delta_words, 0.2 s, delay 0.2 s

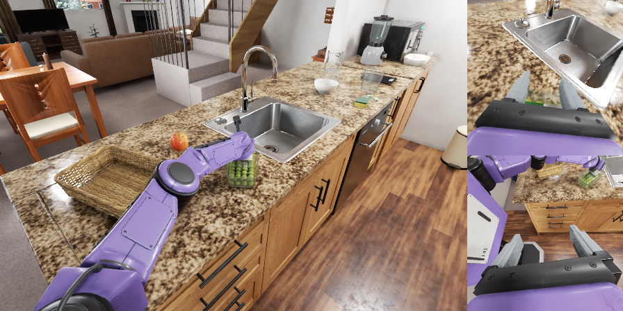R 258 266 103, -62 63 48, 58 -5 81, 94. L 33 527 856, 7 49 87, 100 0 -8, 59. Camera 1511, 0 56 83, 100 0 0

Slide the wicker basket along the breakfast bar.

R right 0 L left 19 down 2 near 46 tipnear 7 ccw 2
